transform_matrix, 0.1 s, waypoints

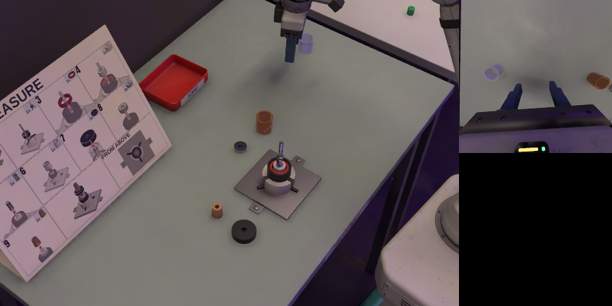R 603 -51 93, 0 1 -100, -52 85 1, 55. Base. Camera -106 903 1108, 45 -47 -76, -72 -69 0
matrix: -0.855 -0.519 -0.001 0.603 -0.519 0.855 0.006 -0.051 -0.002 0.006 -1.000 0.093; gripper: 0.055
base: 0.000 0.000 0.000

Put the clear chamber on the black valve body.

matrix: -0.853 -0.521 0.000 0.636 -0.521 0.853 0.003 -0.139 -0.002 0.003 -1.000 0.087
base: 0.000 0.000 -0.001
